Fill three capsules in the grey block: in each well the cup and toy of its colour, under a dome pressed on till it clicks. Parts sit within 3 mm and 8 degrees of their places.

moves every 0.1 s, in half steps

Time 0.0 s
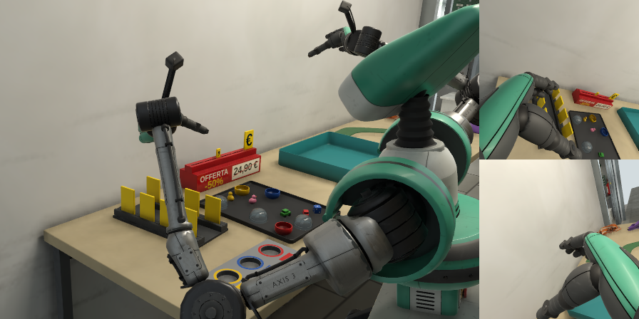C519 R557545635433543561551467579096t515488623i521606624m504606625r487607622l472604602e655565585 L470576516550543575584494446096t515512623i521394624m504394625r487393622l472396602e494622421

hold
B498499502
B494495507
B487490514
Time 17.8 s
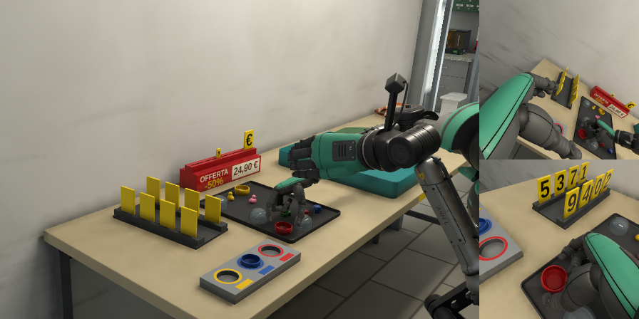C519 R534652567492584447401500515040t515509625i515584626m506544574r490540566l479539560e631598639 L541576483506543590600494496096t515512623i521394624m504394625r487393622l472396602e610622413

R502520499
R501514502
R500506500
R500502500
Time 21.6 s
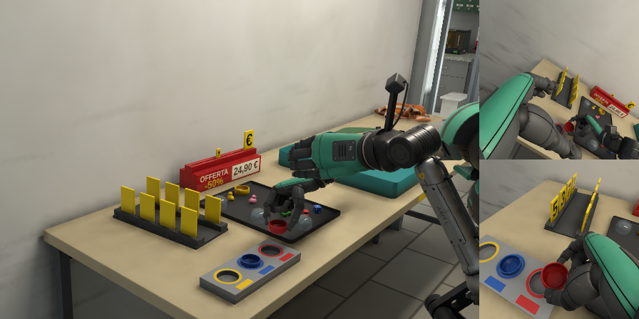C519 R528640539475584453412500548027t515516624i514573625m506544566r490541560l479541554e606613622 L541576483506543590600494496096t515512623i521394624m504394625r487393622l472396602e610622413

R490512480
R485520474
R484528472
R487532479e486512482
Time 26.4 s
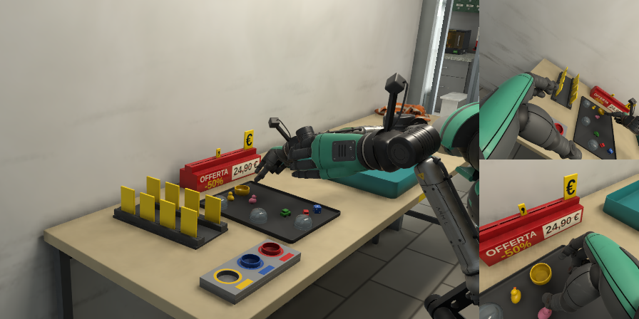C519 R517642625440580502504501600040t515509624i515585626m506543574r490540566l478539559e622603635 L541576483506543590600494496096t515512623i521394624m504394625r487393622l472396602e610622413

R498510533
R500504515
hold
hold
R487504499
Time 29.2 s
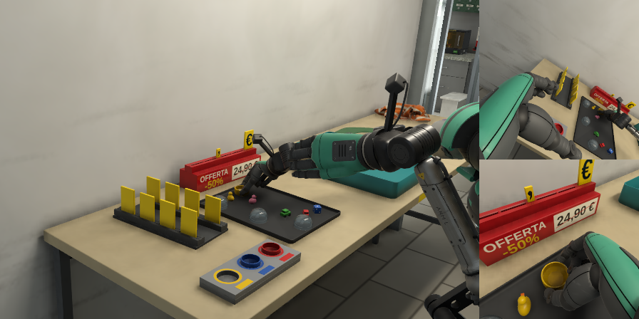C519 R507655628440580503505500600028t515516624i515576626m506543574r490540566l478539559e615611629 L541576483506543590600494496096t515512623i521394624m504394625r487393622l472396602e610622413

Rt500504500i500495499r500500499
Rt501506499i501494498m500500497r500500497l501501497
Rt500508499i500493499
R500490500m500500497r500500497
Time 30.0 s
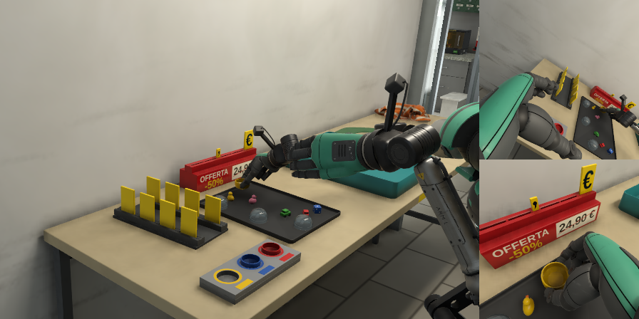C519 R507647627440580500500500600027t515517624i515574625m506543568r490540561l479540555e616608631 L541576483506543590600494496096t515512623i521394624m504394625r487393622l472396602e610622413

R497410449500470500500
R494418425500466500500m500501499r500501499l500501499
R493434408500464500500
R491452398500462500500
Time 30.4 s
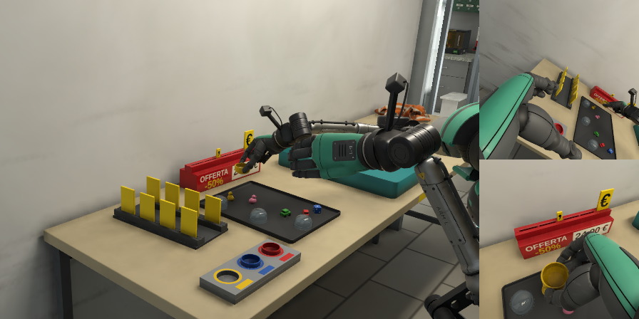C519 R506630613441580487479500598028t514516624i515574625m506544567r490541560l478541554e616604632 L541576483506543590600494496096t515512623i521394624m504394625r487393622l472396602e610622413

R492466393500460500500
R491476392498458501500e480498489
R491482392498458501500
R491488392500458500500
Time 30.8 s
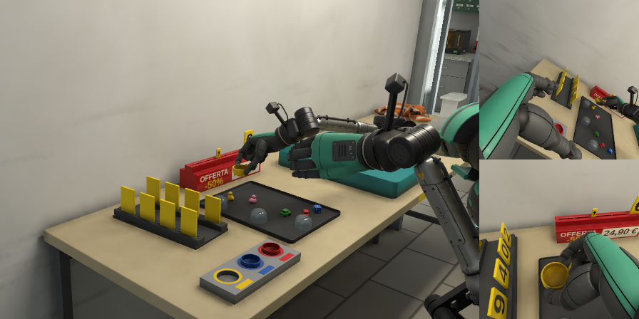C519 R505625591447580471452500588028t514516624i515574625m506544567r490541559l478541554e612604630 L541576483506543590600494495096t515512623i521394624m504394625r487393622l472396602e610622413

R491494392500460500500
R492496393500460500500
R491498392498458501500
R491500392498458501500e467506472
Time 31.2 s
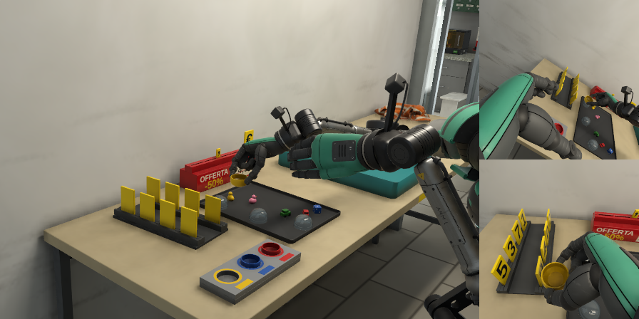C519 R503624569457580458430500571028t514516624i515574625m506544567r490541559l478541554e606607625 L541576483506543590600494496096t515512623i521394624m504394625r487393622l472396602e610622413

R491500392500460500500
R490498390500460500500
R489500388500460500500
R489504386498460501500
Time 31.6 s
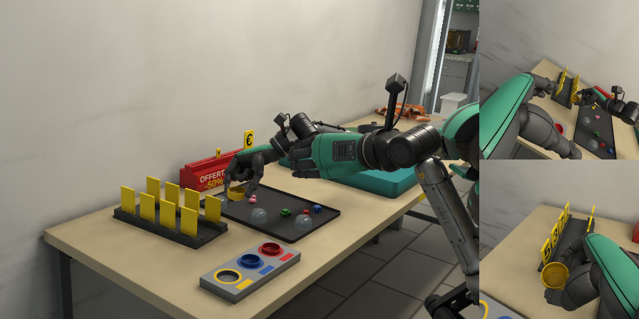C519 R502624546471580448413500548028t514516624i515574625m506544567r490541559l478541554e598609617 L541576483506543590600494496096t515512623i521394624m504394625r487393622l472396602e610622413

R490510385498462501500e459506447
R490524390500462500500
R490540396500464500500
R493554408500470500500
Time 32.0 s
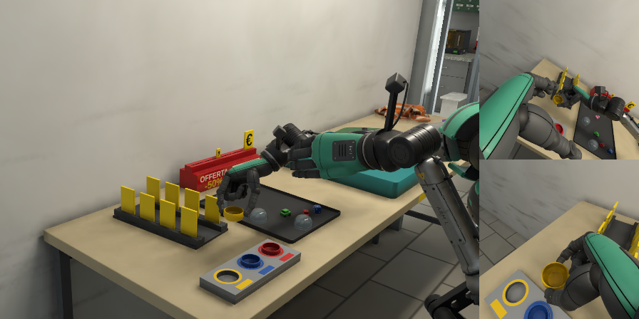C519 R500629524486580442403500524028t514516624i515574625m506544567r490541559l478541554e590611606 L541576483506543590600494496096t515512623i521394624m504394625r487393622l472396602e610622413

R493558423498476501500
R495554444500482500500
R498544462500490500500
R500526478
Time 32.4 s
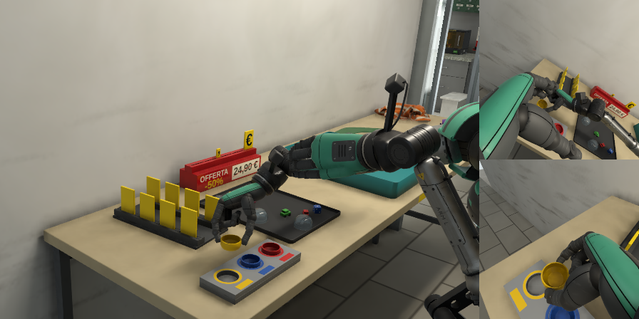C519 R500639511494580441401500510028t514516624i515574625m506544567r490541559l478541554e587615597 L541576483506543590600494496096t515512623i521394624m504394625r487393622l472396602e610622413

R501514491
hold
R500500500
hold
R501500497
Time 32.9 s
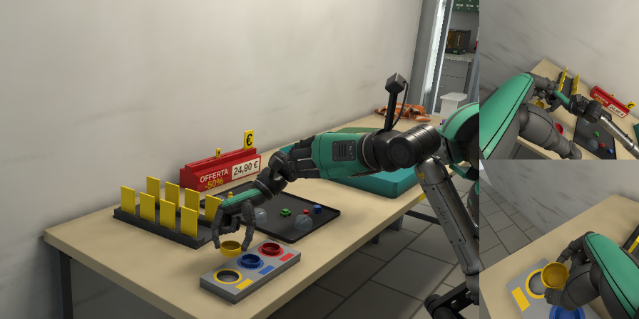C519 R500641510494580440401500510028t514516624i515574625m506544567r490541559l478541554e587616596 L541576483506543590600494496096t515512623i521394624m504394625r487393622l472396602e610622413

R499504487
R498508475
R497516465
R497522465e491504473
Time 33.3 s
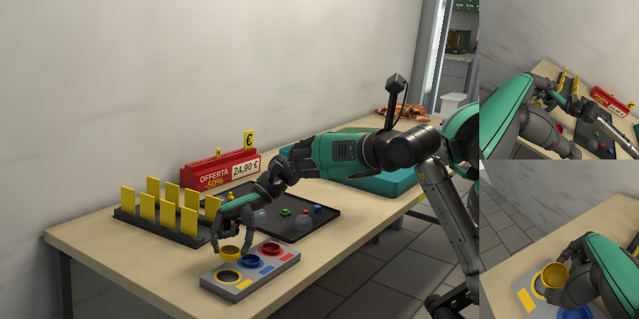C519 R499642505494580440401500510028t514516624i515574625m506544567r490541559l478541554e586617593 L541576483506543590600494496096t515512623i521394624m504394625r487393622l472396602e610622413

R499530470e494506479
R500530483
R501530491
R499524498
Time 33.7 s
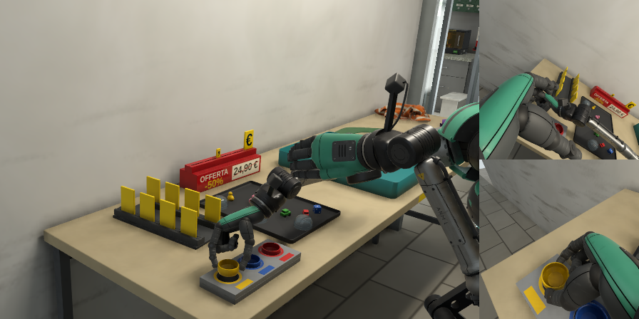C519 R499648501494580440401500510028t514516624i515574625m506544567r490541559l478541554e586618590 L541576483506543590600494496096t515512623i521394624m504394625r487393622l472396602e610622413

R500518500
R500512500
hold
hold
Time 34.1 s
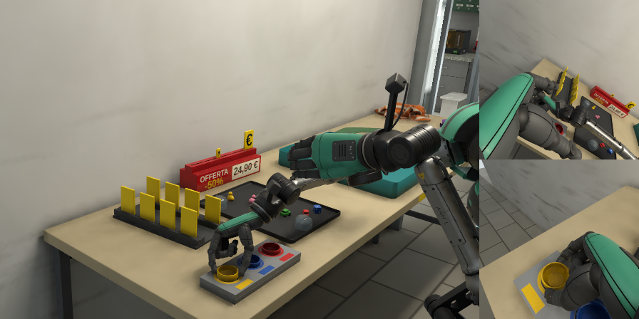C519 R499651501494580440401500510028t514516624i515574625m506544567r490541559l478541554e586619589 L541576483506543590600494496096t515512623i521394624m504394625r487393622l472396602e610622413

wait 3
Rt500503500i500497500
Rt499500500i500499500
Rt500499500i500501500
Rt500498500i500502500
Rt500498500i500502500
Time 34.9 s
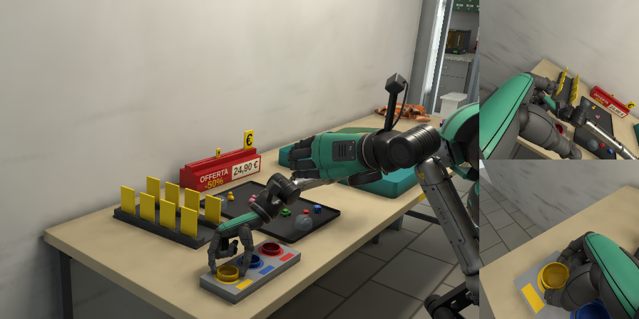C519 R499651501494580440401500510030t514515624i515576626m506544567r490541559l478541554e586619589 L541576483506543590600494496096t515512623i521394624m504394625r487393622l472396602e610622413

Rt500497500i500503500
Rt500494500i500508500m500499503r500500502l500500502
Rt501496500m500499505r500499504
Rt501497500m500500505r500499505
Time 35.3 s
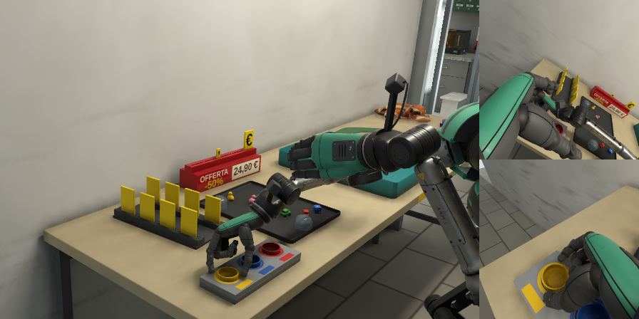C519 R499651501494580440401500510038t514510624i515583626m506543569r490541561l478541555e586619589 L541576483506543590600494496096t515512623i521394624m504394625r487393622l472396602e610622413

Rm500500504r500499504l500500502
Rm500500503
Rr500500502
R503490501l500500501
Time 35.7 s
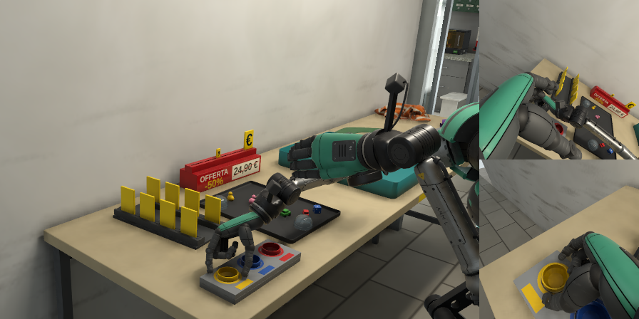C519 R499651501494580440401500510040t515509624i515584626m506543574r490540566l478541557e586619589 L541576483506543590600494496096t515512623i521394624m504394625r487393622l472396602e610622413

R502476499
R506458509l501498502
R512444525l501498502
R527444552l500499501
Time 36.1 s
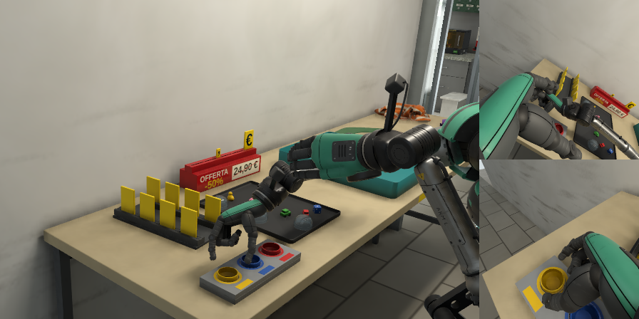C519 R501643504493580440401500511040t515509624i515584626m506543574r490540566l479539559e586617592 L541576483506543590600494496096t515512623i521394624m504394625r487393622l472396602e610622413

R541456576502498499500l500500501e530482579
R551476594e544484592
R553488599504498499500e553484595
R556498601
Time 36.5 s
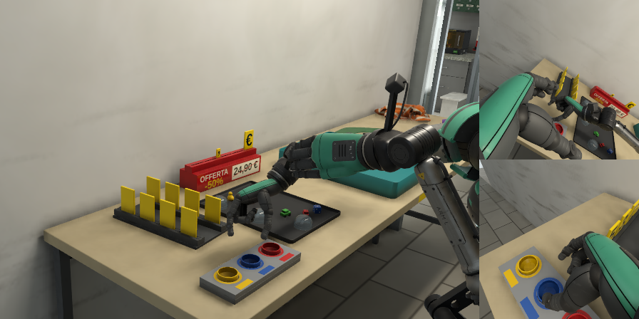C519 R510638522494581442401500510040t515509624i515584626m506543574r490540566l478539560e594614609 L541576483506543590600494495096t515512623i521394624m504394625r487393622l472396602e610622413

R555498599504500499500
R556498601
R556500601504498499500
R556500601
